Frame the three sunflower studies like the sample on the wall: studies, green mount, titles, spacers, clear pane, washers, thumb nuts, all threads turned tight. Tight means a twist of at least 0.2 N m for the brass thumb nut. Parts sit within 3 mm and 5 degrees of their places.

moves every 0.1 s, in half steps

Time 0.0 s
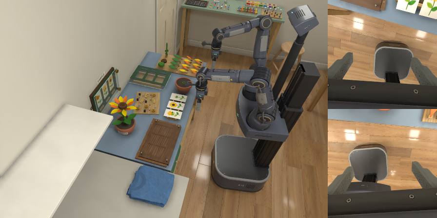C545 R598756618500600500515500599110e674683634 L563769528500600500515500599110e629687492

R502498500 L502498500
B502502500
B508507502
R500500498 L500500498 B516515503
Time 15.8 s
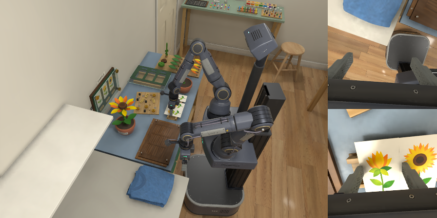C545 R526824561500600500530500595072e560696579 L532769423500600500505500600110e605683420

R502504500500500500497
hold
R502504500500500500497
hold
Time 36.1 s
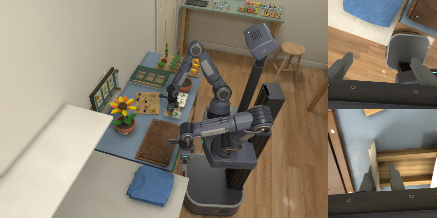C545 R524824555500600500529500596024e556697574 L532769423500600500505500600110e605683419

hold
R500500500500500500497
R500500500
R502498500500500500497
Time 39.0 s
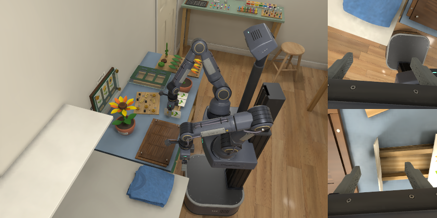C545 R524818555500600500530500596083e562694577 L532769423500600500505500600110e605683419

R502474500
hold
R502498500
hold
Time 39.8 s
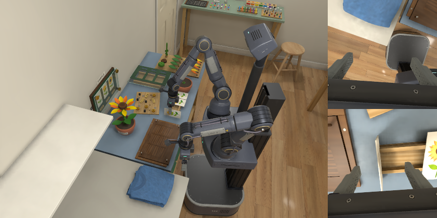C545 R524810555500600500529500596083e569690577 L532769423500600500505500600110e605683419

R502412500
R502422500
R502446500
R500472500
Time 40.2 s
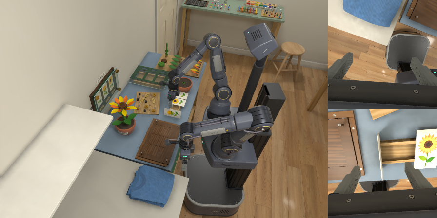C545 R524794555500600500529500596083e580686578 L532769423500600500505500600110e605683419

R502490500
hold
hold
R506522497500500500497
R509548493
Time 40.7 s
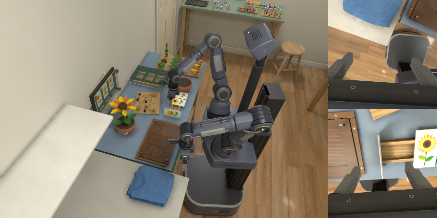C545 R524795555500600500529500596083e580686578 L532769423500600500505500600110e605683420

R509568491
R509576493500502500497
R507572495
R504558497500500500497
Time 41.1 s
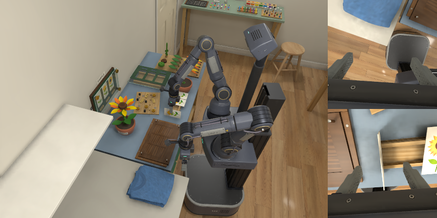C545 R525810553500600500530500595077e569690577 L532769423500600500505500600110e605683419

R504542499
R502530500500500502497
R502516500
R502506500500500500497
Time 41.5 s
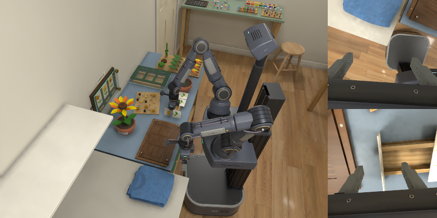C545 R526817553500600500530500595071e563693575 L532769423500600500505500600110e605683419

hold
R502498500500500500497
hold
R502498502500500500497
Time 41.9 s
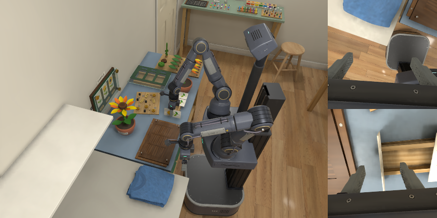C545 R526817553500600500530500595065e563693575 L532769423500600500505500600110e605683419

hold
R500498500500500500497
hold
R502498500500500502497
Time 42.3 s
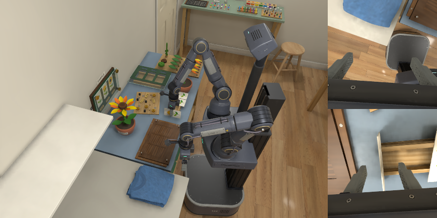C545 R526817553500600500530500595059e563693575 L532769423500600500505500600110e605683419

hold
R502500500500500500497
hold
R502500500500500500497
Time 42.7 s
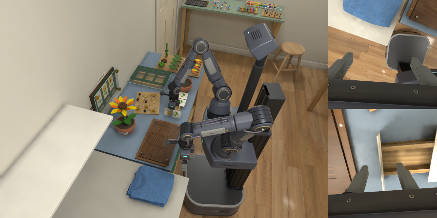C545 R526817553500600500530500595053e563693575 L532769423500600500505500600110e605683419

R502498500
R502498500500500500497
hold
R502500500500500500497
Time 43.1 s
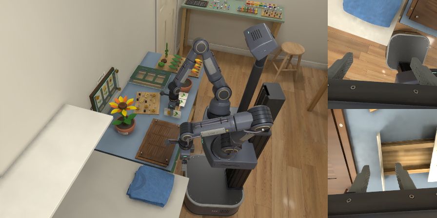C545 R526817553500600500530500595047e563693575 L532769423500600500505500600110e605683419

hold
R502498500500500500497
hold
R500498500500500500497
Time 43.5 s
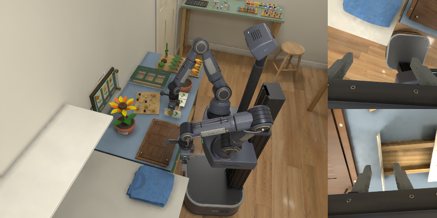C545 R526817553500600500530500595041e563693575 L532769423500600500505500600110e605683419

hold
R502500500500500500497
hold
R502500500500500500497
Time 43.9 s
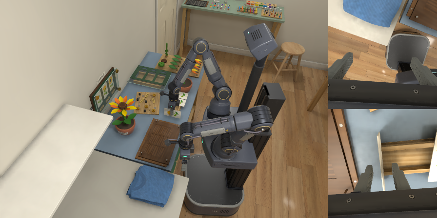C545 R526817553500600500530500595035e563693575 L532769423500600500505500600110e605683419

hold
R502498500500500500497
hold
R502498500500500502497
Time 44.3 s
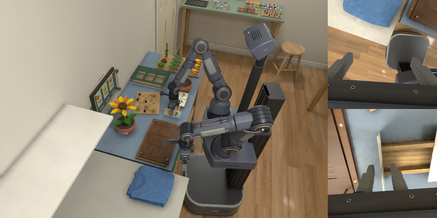C545 R526817553500600500530500595029e563693575 L532769423500600500505500600110e605683419

hold
R502500500500500500497
hold
R502498500500500500497
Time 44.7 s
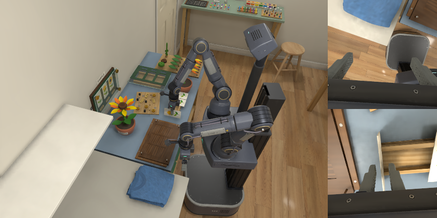C545 R526817553500600500530500595023e563693575 L532769423500600500505500600110e605683419

hold
R502498500500500500497
hold
R500500500500500500497
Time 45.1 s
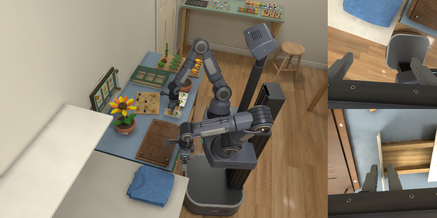C545 R526817553500600500530500595018e563693575 L532769423500600500505500600110e605683419

hold
R502500500500500500497
hold
R502498500500500500497
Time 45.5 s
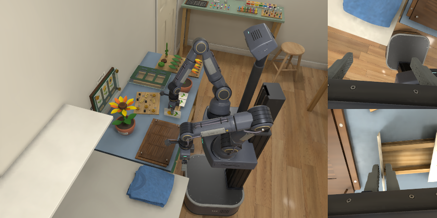C545 R526817553500600500530500595012e563693575 L532769423500600500505500600110e605683419

hold
R502498502500500502497
hold
R502500502500500500500
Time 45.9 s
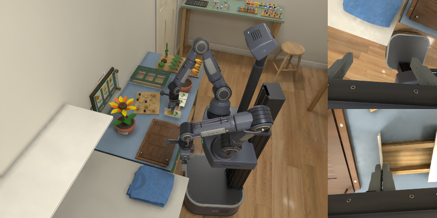C545 R526817553500600500530500595002e563693575 L532769423500600500505500600110e605683419

hold
hold
R502480500
R500460500
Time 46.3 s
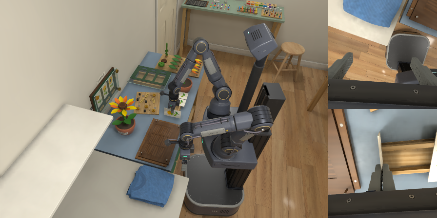C545 R526817553500600500530500595002e564692576 L532769423500600500505500600110e605683419

R497440494
R493436479498500500500
R480450449496500501500
R469470424494500503500
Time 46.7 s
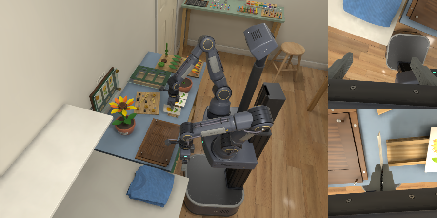C545 R524804548499600499530501595002e571689575 L532769423500600500505500600110e605683420

R461486405492500503500
R460496402490502503500
R458500400490502503500e447520469
R458498400489500505500
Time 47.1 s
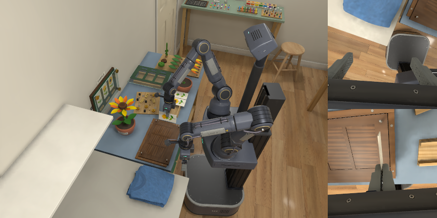C545 R515802528498600492531508595002e562691569 L532769423500600500505500600110e605683419

R460498402489500505500
R458500400490500503500
R460500404492500503500
R463504409491502505500
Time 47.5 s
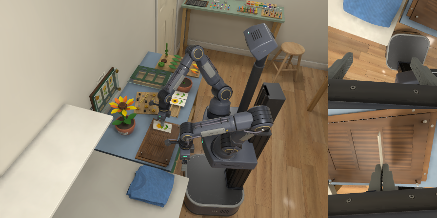C545 R506803508496599486530515594002e552696559 L532769423500600500505500600110e605683419

R466514413491502505500
R471524428492500503500
R481530455
R490532483
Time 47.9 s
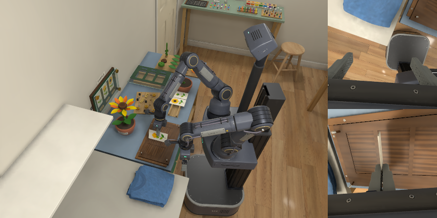C545 R499807492494598481531520593002e545702550 L532769423500600500505500600110e606683419

R499522496
hold
hold
R502498502
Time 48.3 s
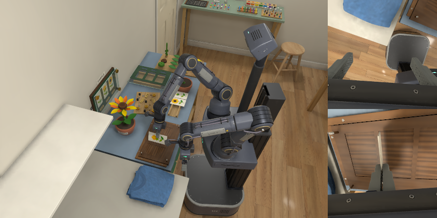C545 R499810492494598481531520593002e543704549 L532769423500600500505500600110e606683419

hold
hold
R502498502
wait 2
R502504500
R502510498
R502514498
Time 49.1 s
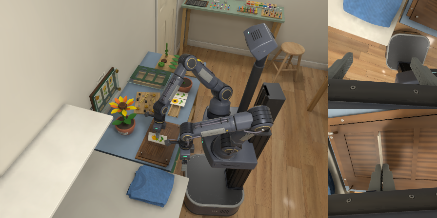C545 R499811492494598481531520593002e543704548 L532769423500600500505500600110e605683419

R502512500
R502510502
R502506502498502500526
R502502502
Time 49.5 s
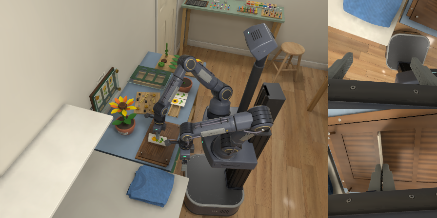C545 R499814491494598481531520593002e542705548 L532769423500600500505500600110e605683419

R502500500
hold
hold
hold
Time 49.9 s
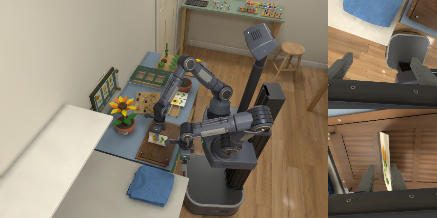C545 R499814491494598480531521593028e542705548 L532769423500600500505500600110e605683419

R502500502502500500540
R502512502506500499540
R502524502512500498540
R501532504517498494500
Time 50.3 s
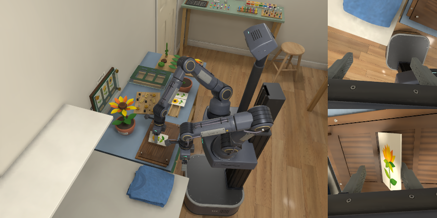C545 R499817491495599485531516594068e541707545 L532769423500600500505500600110e605683419

R501534504519500494500
R501534504519500494500e482528464
R503532504517500496500
R505522511510500497500
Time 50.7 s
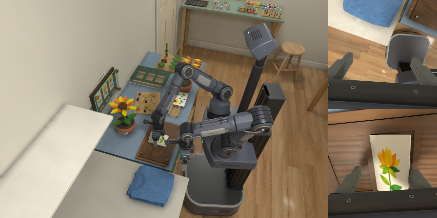C545 R499824492499600498532502595082e537712537 L532769423500600500505500600110e605683420

R508510517504500499500
R508502519
R508500519
R506498515
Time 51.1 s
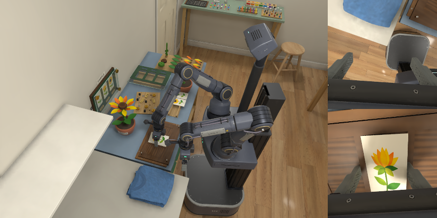C545 R500825495500600500532500595081e537712538 L532769423500600500505500600110e605683420

R505498511
R503498508
R503498506
R503498504
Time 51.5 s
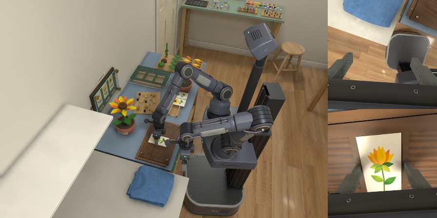C545 R501825497500600500532500595081e538711539 L532769423500600500505500600110e605683419

hold
hold
R502476502
R503454506500500500497
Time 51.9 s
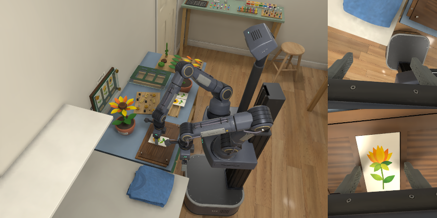C545 R501822498500600500532500595081e538710539 L532769423500600500505500600110e605683419

R514442532
R527450560
R536468585500500500497
R540488596
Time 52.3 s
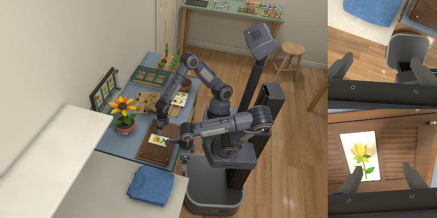C545 R506814510500600500531500595075e545701549 L532769423500600500505500600110e605683419

R544498602500500500497
R546500602
R546500602500500500497
R544502602
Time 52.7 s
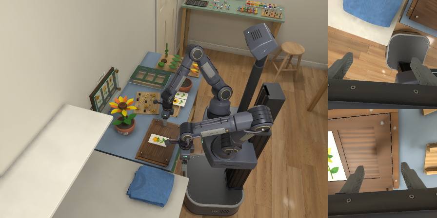C545 R515814531499600499531501595069e553695561 L532769423500600500505500600110e605683420

R544502602502500498497e541486561
R544500600
R542500600500500500497
R544500602500500500500
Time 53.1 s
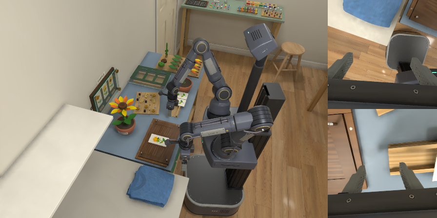C545 R524815553500600500531501595063e563692574 L532769423500600500505500600110e605683419

R542504598500500500497
R539510592
R530518568502500500497
R521522545
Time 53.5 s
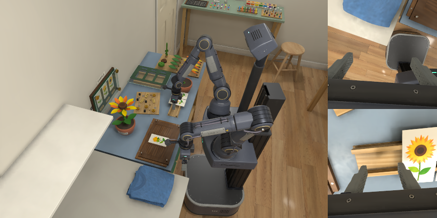C545 R531817569499600500531500595057e570692582 L532769423500600500505500600110e605683419

R511514522500500498497
hold
R502500500500500500497
hold
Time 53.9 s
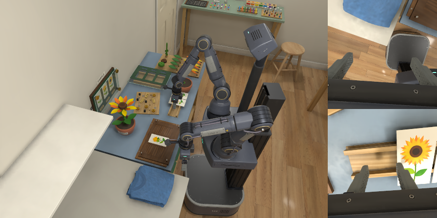C545 R532819571500600500531500595051e570693583 L532769423500600500505500600110e605683419

R502498498502500500497
hold
R500498500500502500497
R502500500
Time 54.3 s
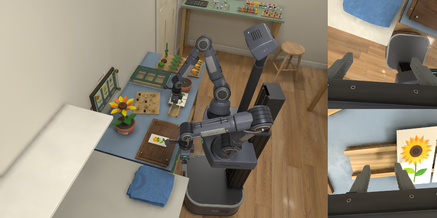C545 R532819571500600500532500595045e569692583 L532769423500600500505500600110e605683419

R502500500500500500497
hold
R502498500500500500497
hold
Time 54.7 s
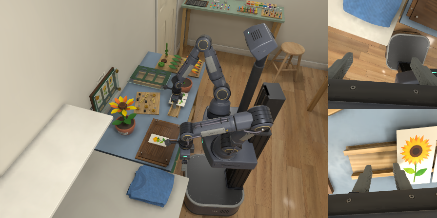C545 R532819571500600500532500595039e569692583 L532769423500600500505500600110e605683419

R502498500500500500497
hold
R500500500500500502497
hold
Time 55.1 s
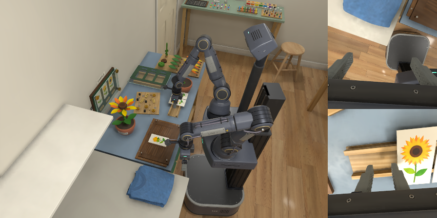C545 R532819571500600500532500595033e569692583 L532769423500600500505500600110e605683419

R502498500500500500497
hold
R502498500500500500497
hold
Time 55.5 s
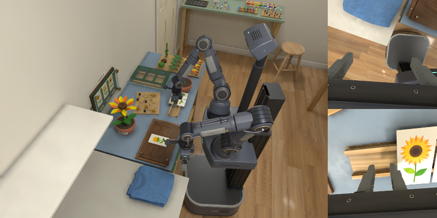C545 R532819571500600500532500595027e570692583 L532769423500600500505500600110e605683419

R502500500500500500497
hold
R502500500500500500497
hold
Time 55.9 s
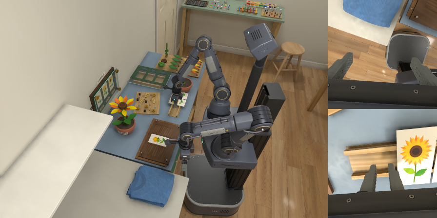C545 R532819571500600500532500595021e569692583 L532769423500600500505500600110e605683419

R502498498500500500497
hold
R500504500500500500496
R500520500
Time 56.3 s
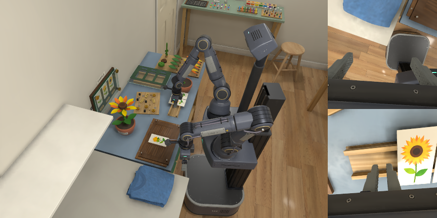C545 R532819571500600500532500595014e569693583 L532769423500600500505500600110e605683419

R500534500
R500538500
R500534502
R500524500
